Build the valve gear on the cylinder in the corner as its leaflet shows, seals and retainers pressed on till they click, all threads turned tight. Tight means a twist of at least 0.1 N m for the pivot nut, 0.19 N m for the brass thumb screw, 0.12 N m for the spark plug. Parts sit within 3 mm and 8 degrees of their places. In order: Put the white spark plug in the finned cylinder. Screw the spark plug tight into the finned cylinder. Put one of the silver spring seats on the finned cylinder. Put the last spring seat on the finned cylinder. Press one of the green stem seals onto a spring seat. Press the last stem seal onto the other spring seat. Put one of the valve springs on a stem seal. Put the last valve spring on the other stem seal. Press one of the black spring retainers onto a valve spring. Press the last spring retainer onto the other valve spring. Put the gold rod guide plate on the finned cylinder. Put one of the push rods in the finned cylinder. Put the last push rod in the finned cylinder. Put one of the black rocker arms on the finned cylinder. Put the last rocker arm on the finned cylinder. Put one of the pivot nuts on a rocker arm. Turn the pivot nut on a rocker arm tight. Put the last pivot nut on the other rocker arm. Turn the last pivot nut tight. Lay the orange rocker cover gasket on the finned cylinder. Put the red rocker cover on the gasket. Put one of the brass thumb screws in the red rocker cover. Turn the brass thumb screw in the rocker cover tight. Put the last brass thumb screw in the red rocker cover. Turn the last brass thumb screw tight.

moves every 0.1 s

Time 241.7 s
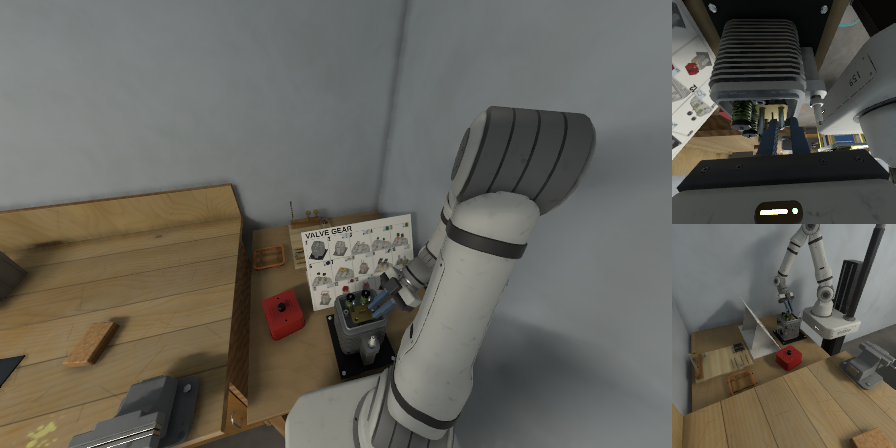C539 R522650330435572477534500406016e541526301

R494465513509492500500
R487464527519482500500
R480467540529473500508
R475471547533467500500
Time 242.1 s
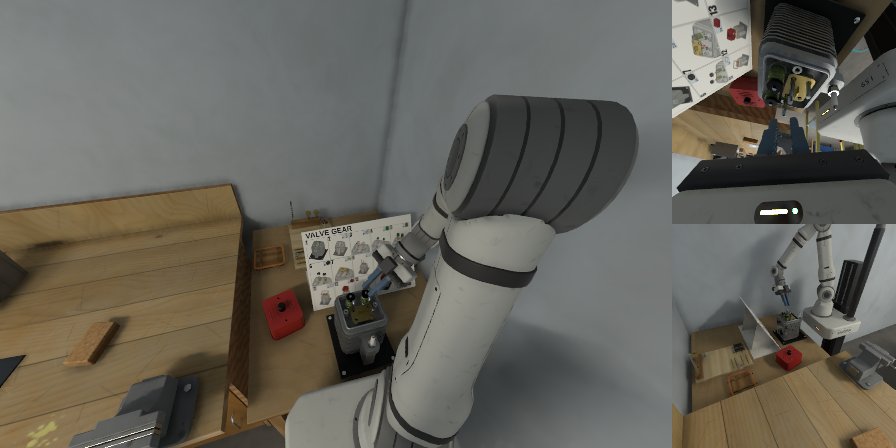C539 R517634341441578482555523420016e532522290

R474475549533466499500
R474479550532465498500
R474482550532464497500
R474486550531463496500
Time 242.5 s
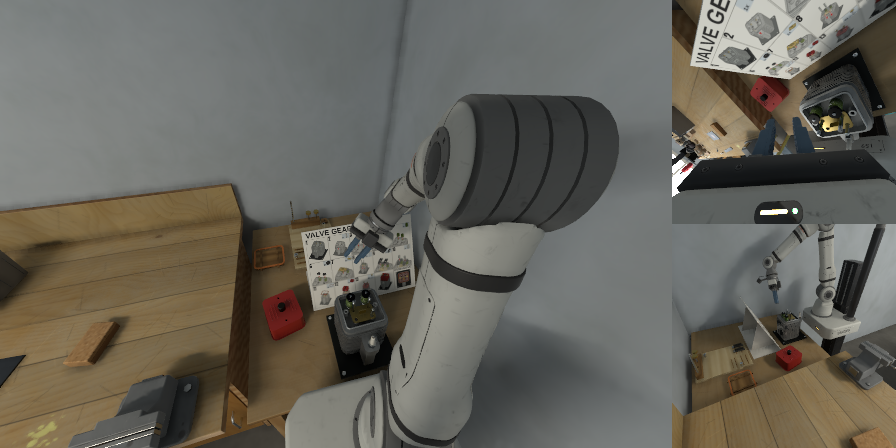C539 R506625361451587492585546475024e527521289

R473488550530463494500
R473490550529462493500
R473492550529462492500
R473494550528461491500
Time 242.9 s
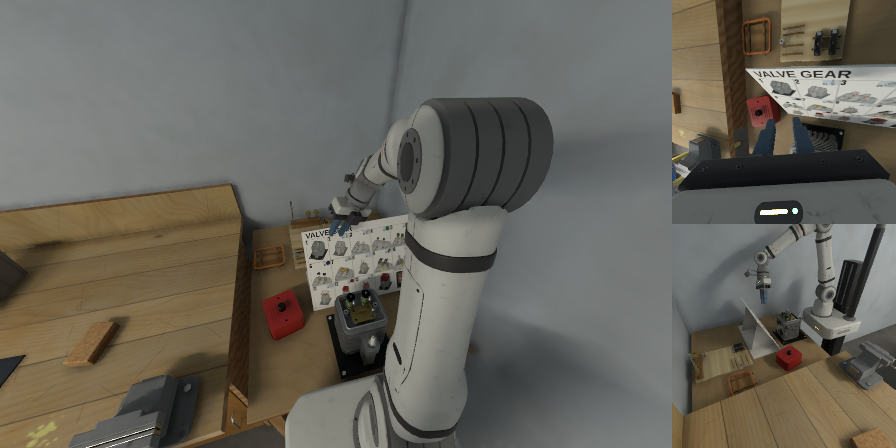C539 R495620382461592505585534541024e523523296

R473496550527461490500
R472499551526461488500
R472501551525461486500
R472502551524461485500
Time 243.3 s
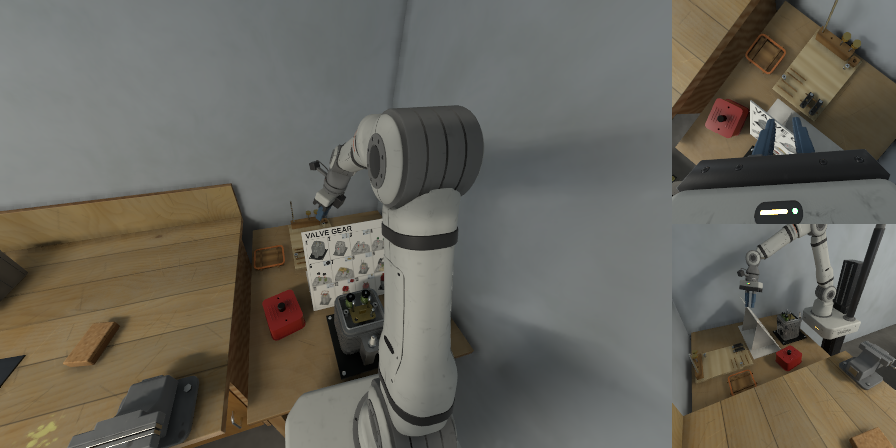C539 R483619403470593520548497587024e518527307

R473504551523461484500
R473506551523461482500
R472509551523461481500
R471511550522462480500
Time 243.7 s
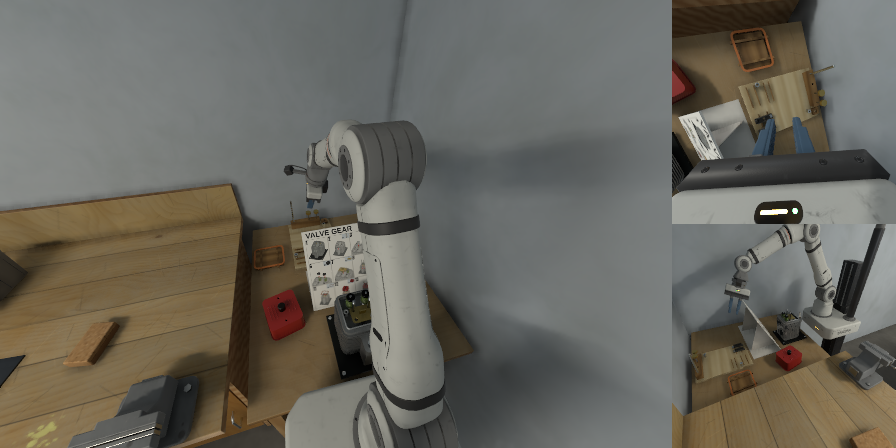C539 R472620424478591535489462592024e510535320

R472513551521462478500
R472515551520463476500
R471518551519463475500
R471521552519464474500
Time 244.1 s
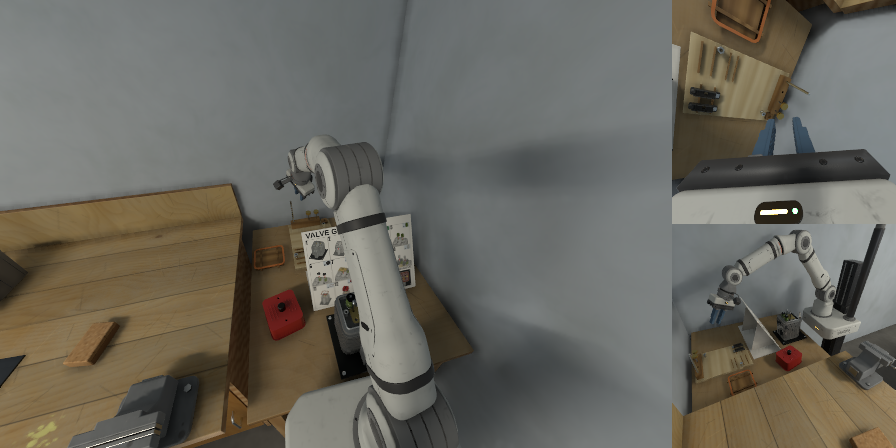C539 R460626445485586550432455558024e501548334

R471524552519464473500
R472527550518466472500
R473529547517468473500
R479529540514474477500
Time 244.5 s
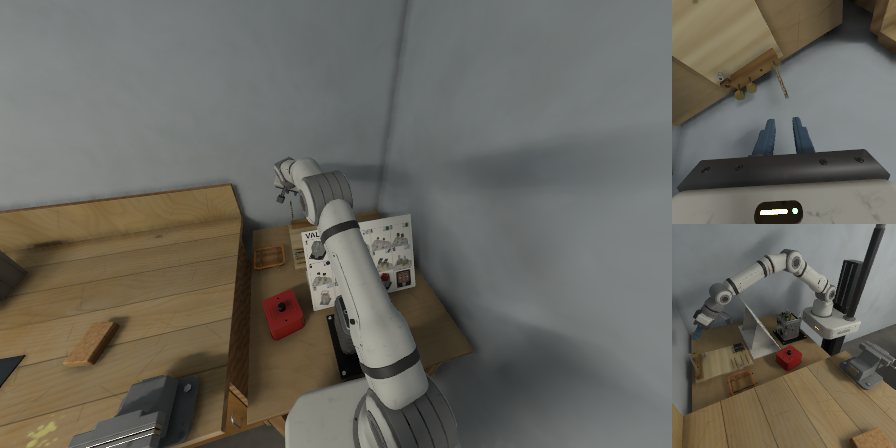C539 R448636466490577563402481506024e491568347

R485527530510481482500
R491524518507489489500
R497520508504495495500
R500512502
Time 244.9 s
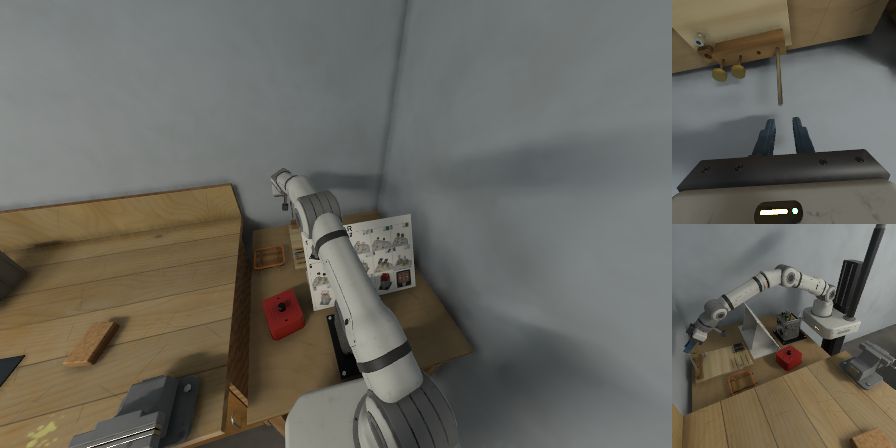C539 R443645475491572569401500487024e487581352

hold
hold
hold
R502507501
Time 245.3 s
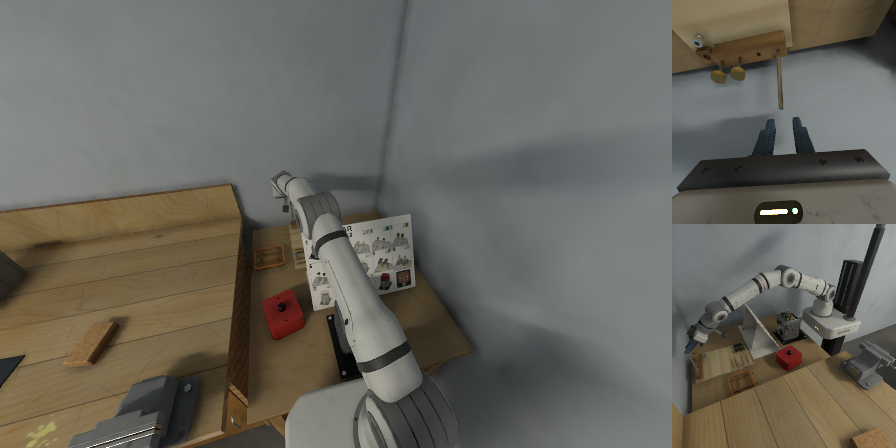C539 R443647475491572569401500487024e487582353

R503514502500501500500
R502517501
R500515500
R500512499
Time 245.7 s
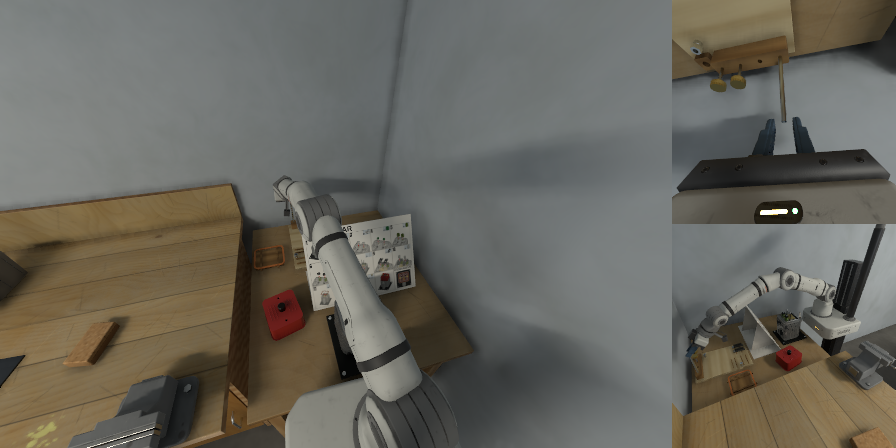C539 R444652475491572569401500488024e487585354

R500510500
R500506500
R500504500
R500502499
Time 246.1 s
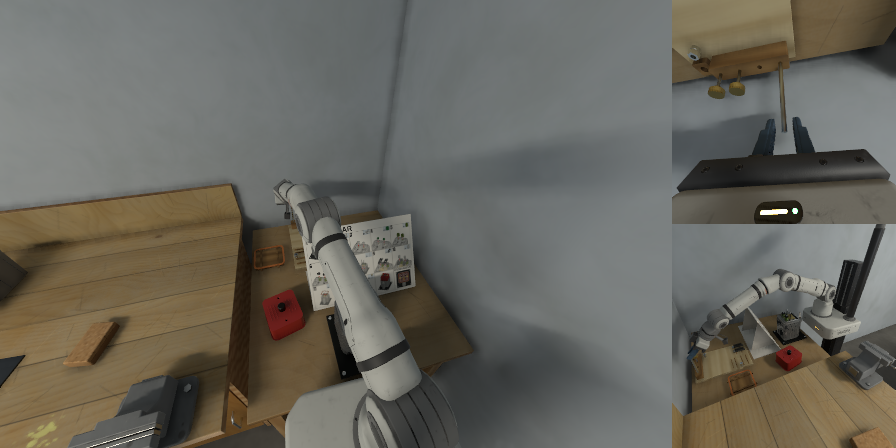C539 R444656475491572569401500488024e486586354

hold
hold
hold
R500500500500500500476
hold
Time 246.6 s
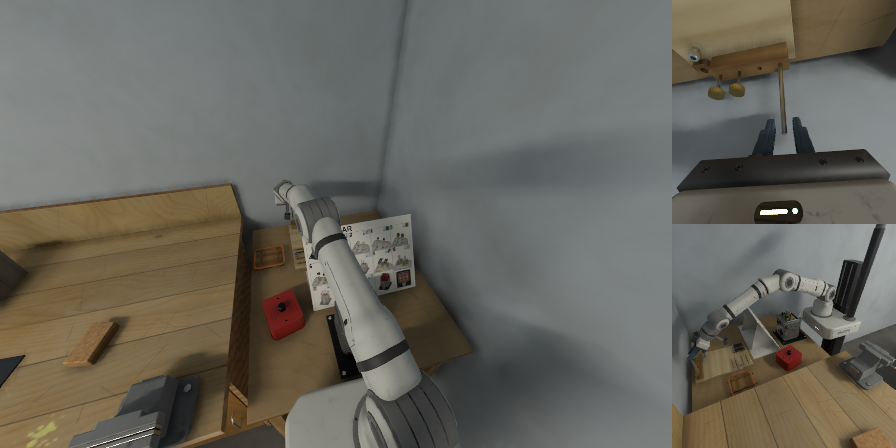C539 R444656475491572569401500488024e486586354

hold
hold
hold
hold
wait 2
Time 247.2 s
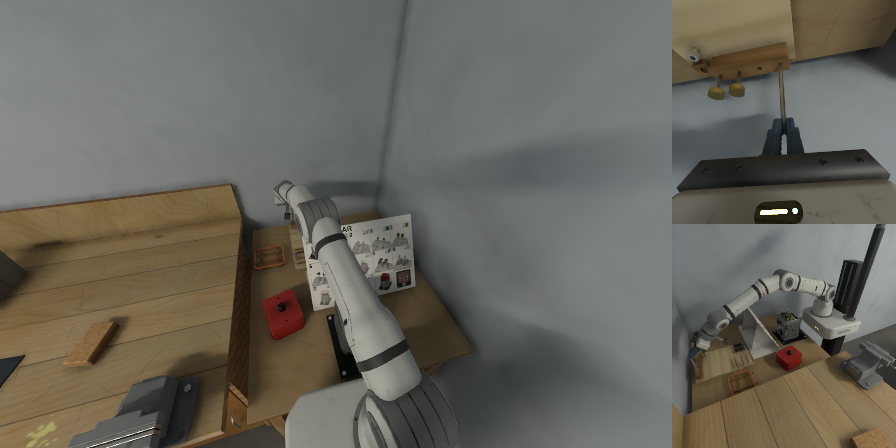C539 R444656475491572569401500488006e486586354

R501490500
R501479499
R500468495499501501500
R500464487497503501500
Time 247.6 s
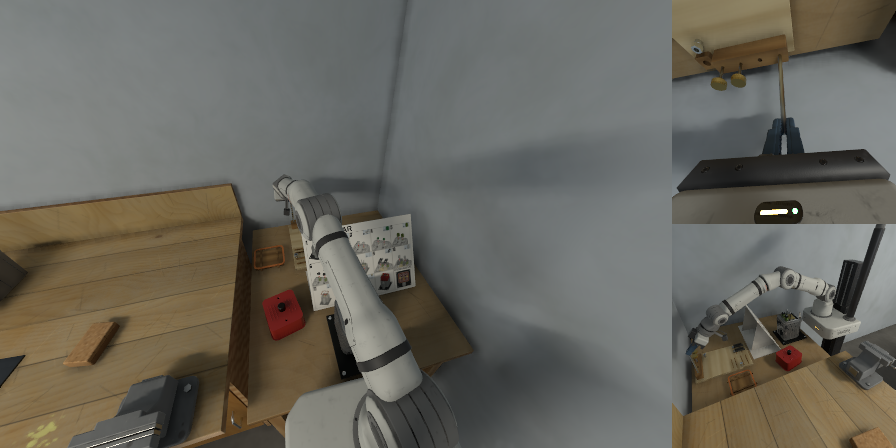C539 R444649475491572569401499488007e487582353

R502466468492507503500
R504470450489511504500
R506475440488513504500
R507479438488514503500
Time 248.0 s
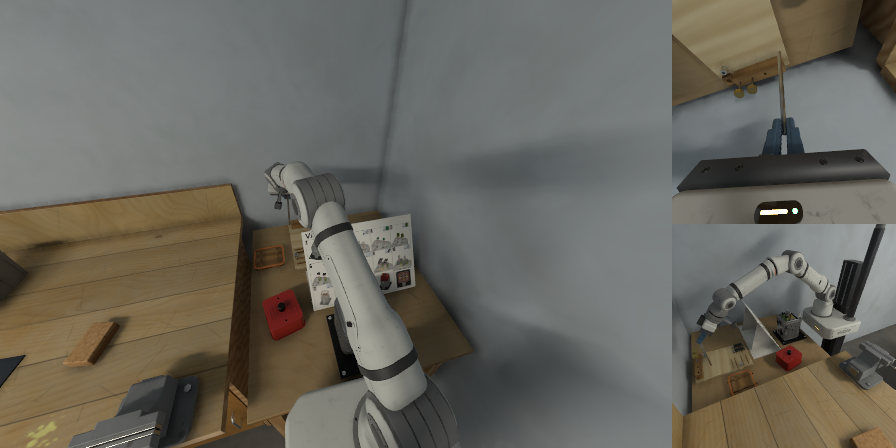C539 R445637460495578562400494500007e488563342

R509482438488514501500
R511483438488514500500
R513483438489514500500
R514484438489514499500
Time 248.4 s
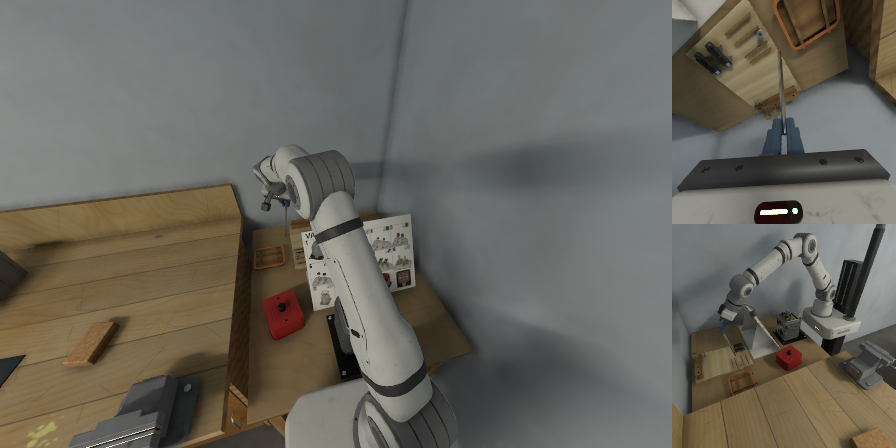C539 R449629431505588548403493523007e491546327

R516485438490514498500
R517486439491514497500
R519486439491515496500
R521486439492515495500
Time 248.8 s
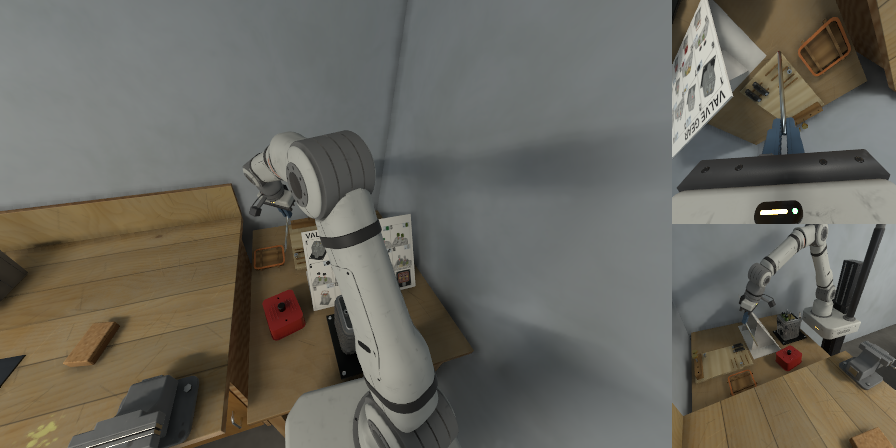C539 R456622405516593534410500543007e495535313

R523487440493515495500
R525488441494515494500
R528488442495516494500
R529489443496516493500
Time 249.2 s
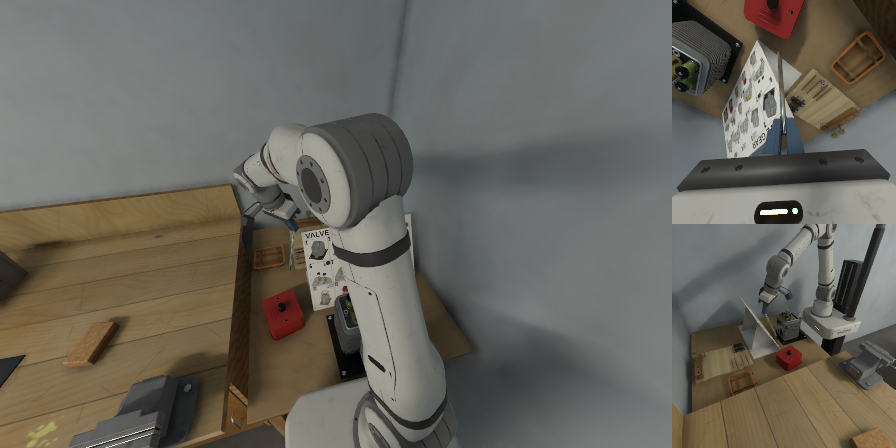C539 R466617381529593522421510561007e501527299

R532489444497517492500
R534489445499517491500
R537490447501518491500
R539491448502518490500
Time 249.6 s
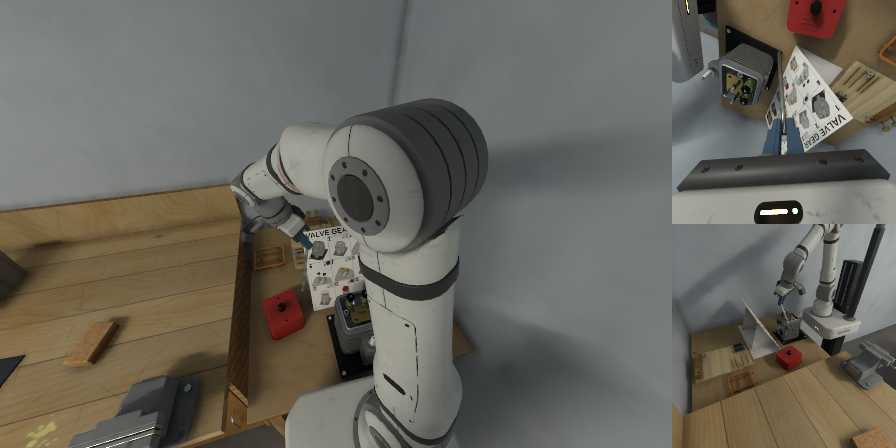C539 R479613357544589512440518578007e510522286

R542493451505518490500
R544494454508519489500
R548496458511519489500
R549498462513519489500
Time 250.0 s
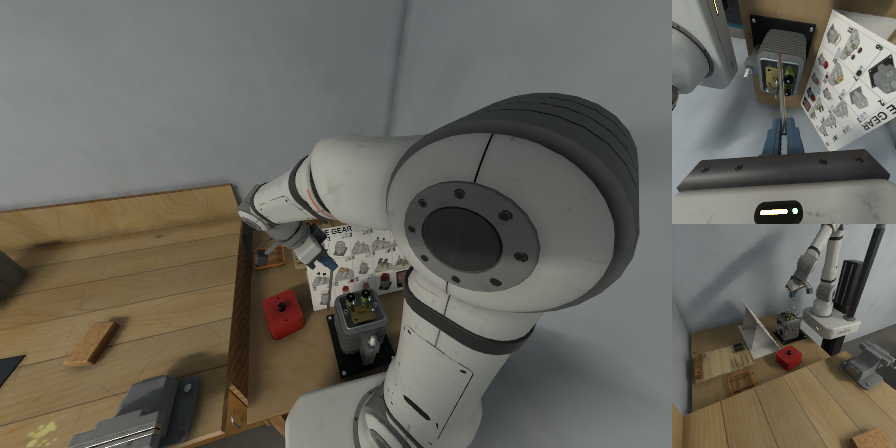C539 R498610338559581508466515593007e520519273

R544502471514517490500
R536506480513514492500
R522512490508508495500
R509515496504504498500
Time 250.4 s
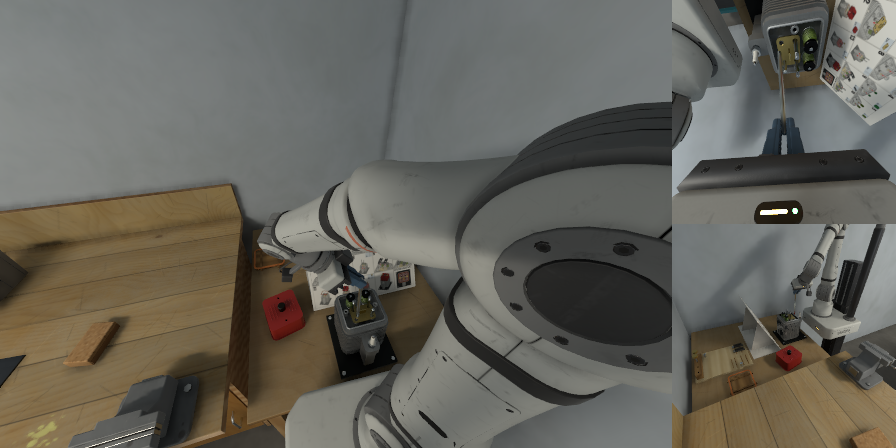C539 R512613328569572509485501599007e526519267

R502511499
hold
hold
hold
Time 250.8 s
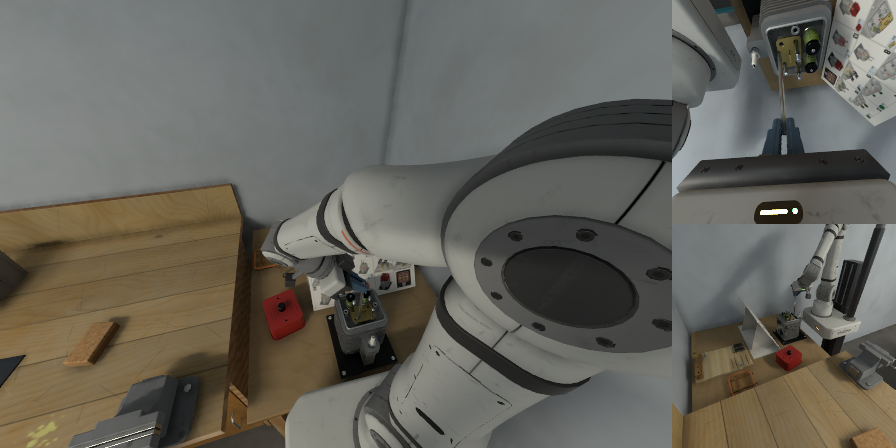C539 R513616328569572509487500599007e525519268

R497501502
R496503504
R496506503
R498508502
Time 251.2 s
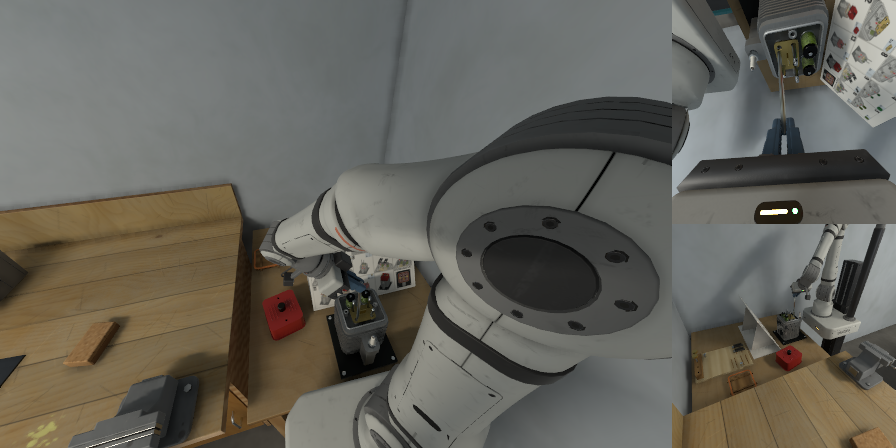C539 R512617329569572509487500599007e523519270

R500509500
R500508500
hold
hold
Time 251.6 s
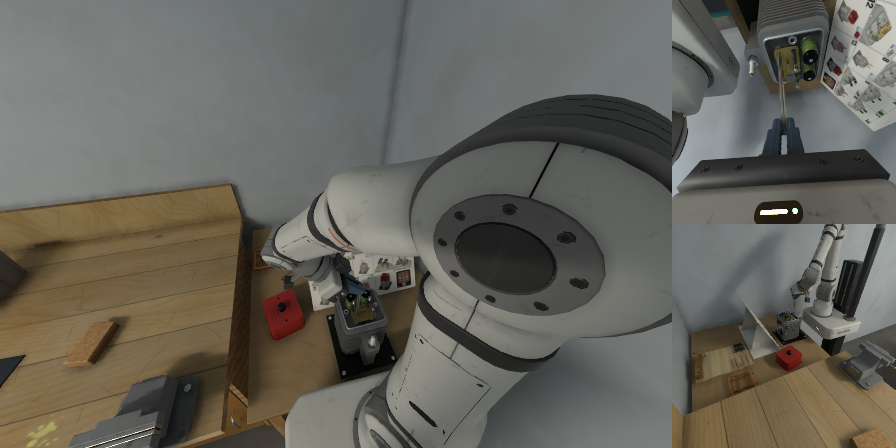C539 R512620329569572509487500599007e521519272

hold
R501504500
R501508500
R500513500
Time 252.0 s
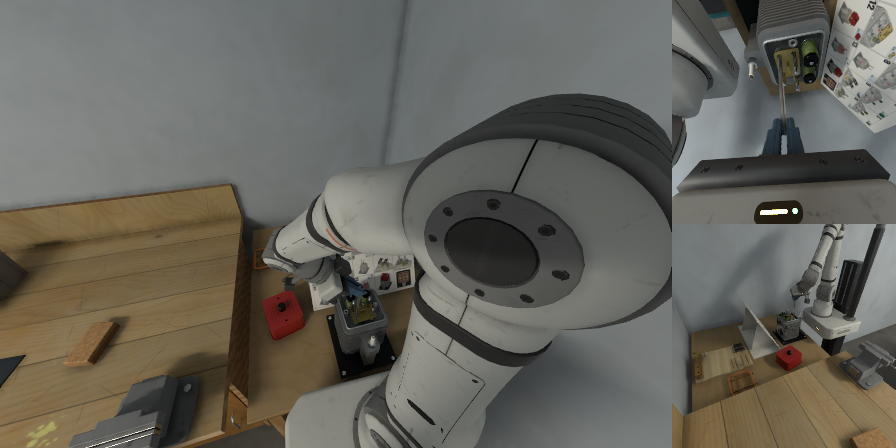C539 R512622329569572509487500599007e520519273

R500517500
R500523500
R501528500
R501532499
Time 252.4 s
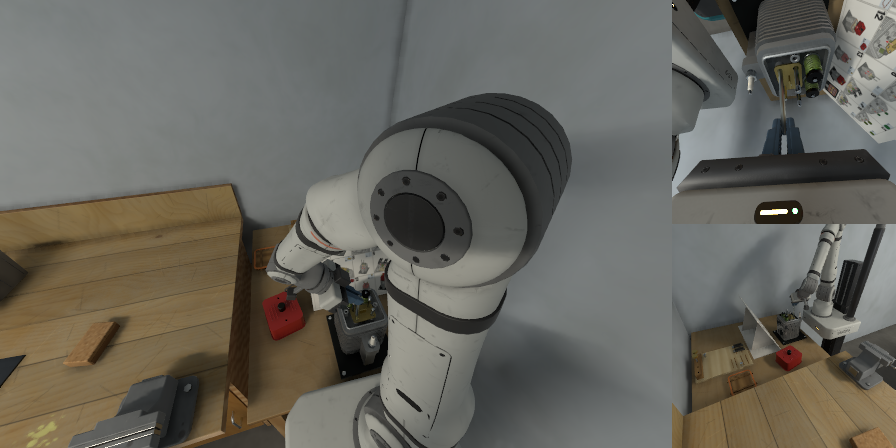C539 R512633329569572509486500599007e514520279

R500533499
R500532500
R500531500
R500526500
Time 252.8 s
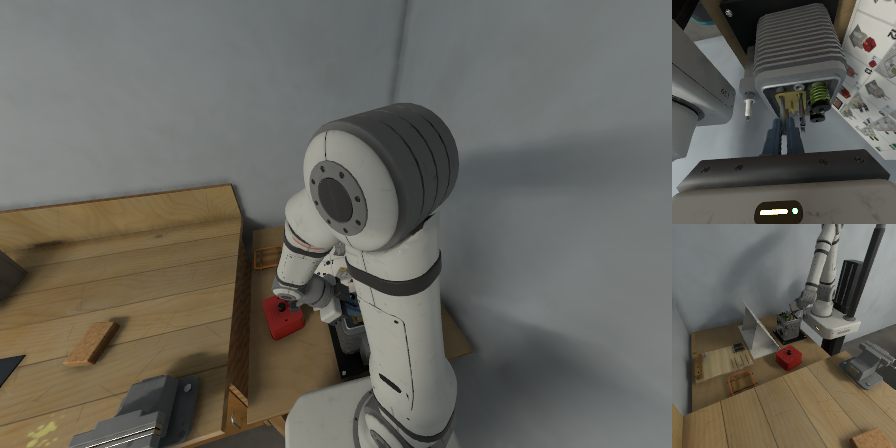C539 R512647329569571510486500599007e504524289

R500520500
R501514500
R501510500
R500505500
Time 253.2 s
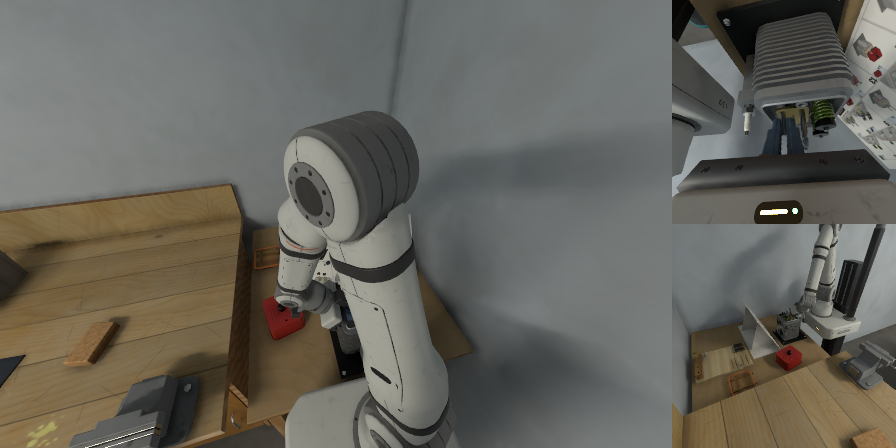C539 R512652329569572510486500599007e499526295

R500502500
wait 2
R501501500500500501510
R501501500500500501509
hold
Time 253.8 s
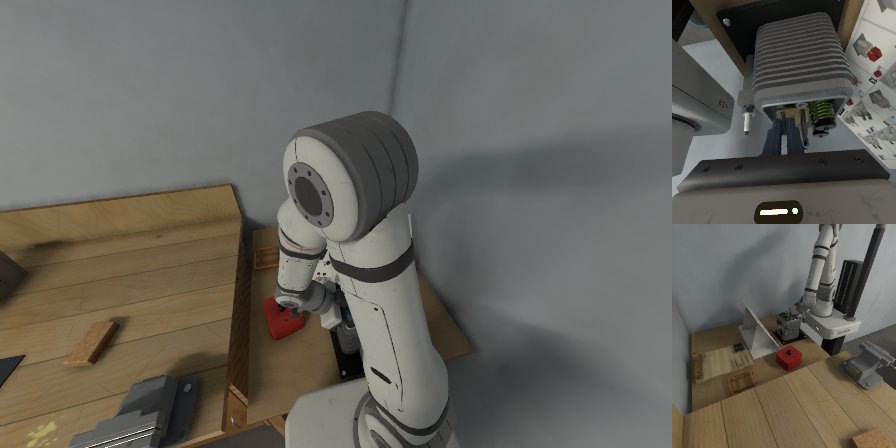C539 R512652329569572510486499599009e499526295

R500501500
hold
hold
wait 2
R500490500
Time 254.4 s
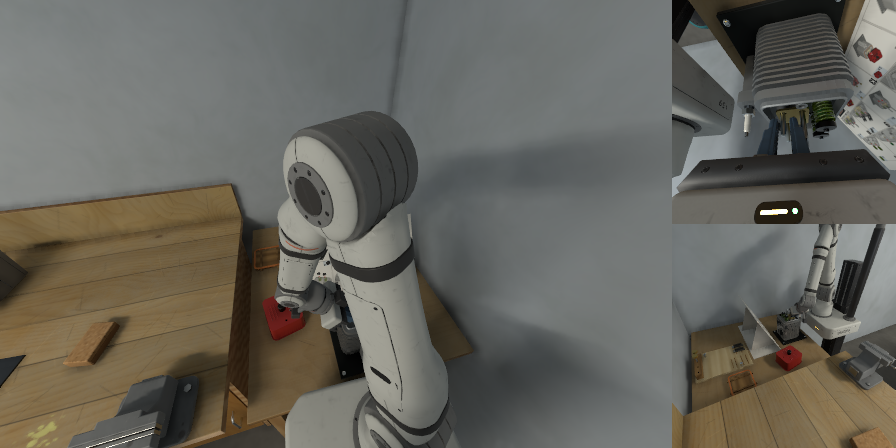C539 R512653329569572510486500599016e499526295

R500480501
R498470506501503501500
R496464515502506502500
R491463531504511505500
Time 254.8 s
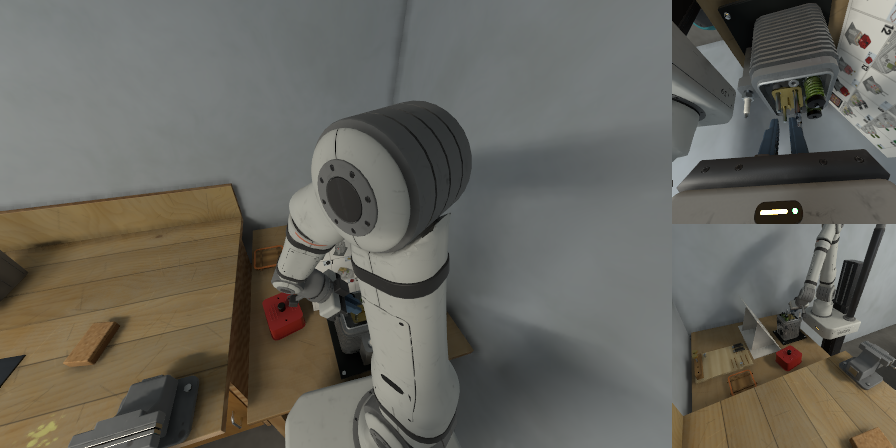C539 R511643331568573508489499599014e507523288

R485461550508515508522
R484467555510518509500
R483470556510519510500
R483473557509521511500
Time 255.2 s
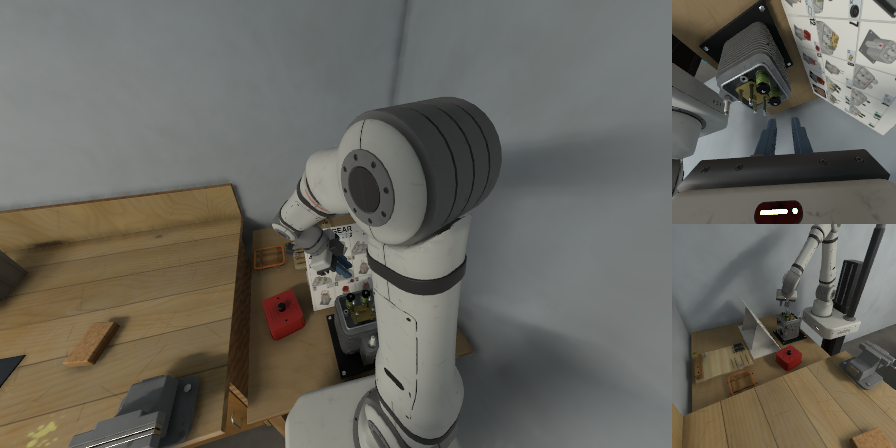C539 R505627352558581500516488598025e511523290

R483476559509522511500
R483480560509523511500
R482483560508524512500
R482489561506525512500
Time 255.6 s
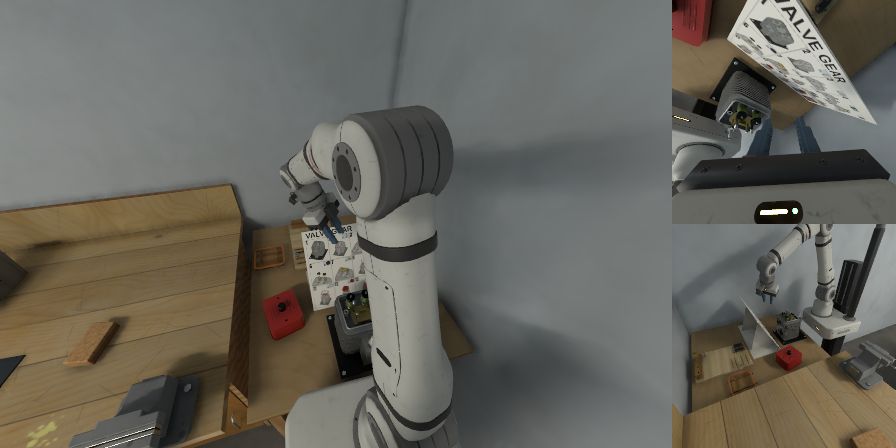C539 R498618377543590493550482584033e509527304

R481495562505526512500
R481505561503527512500
R481515559500527511500
R483528553498526508500
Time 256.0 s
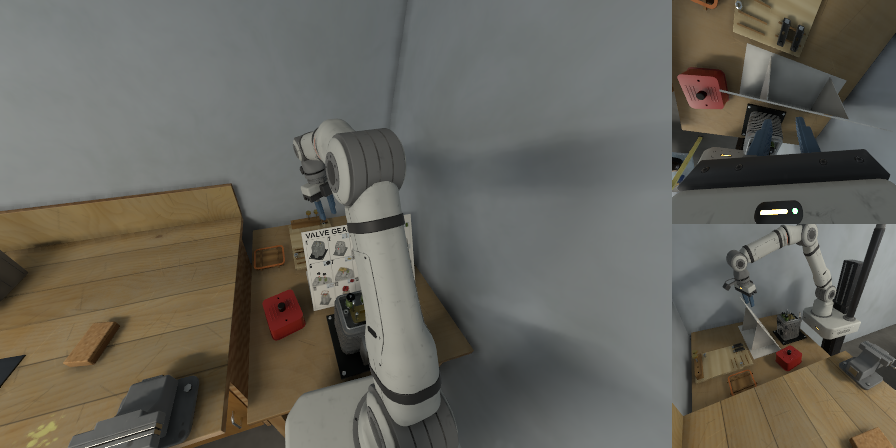C539 R491618403522596484581491558033e506540326

R485540546496523506500
R488551536494519504500
R491558528494515502500
R493562519494511500500
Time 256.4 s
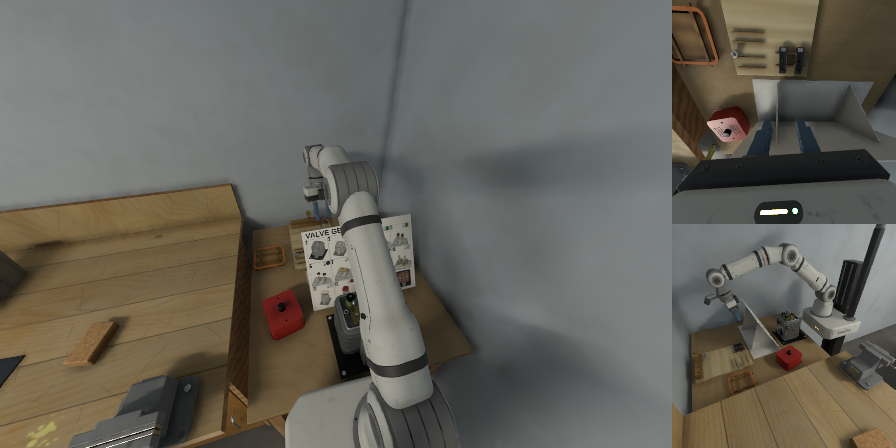C539 R486638419510595472595499533033e504562348

R494564513495508499500
R496565508496506499500
R498563505497504500500
R499554502498502500500
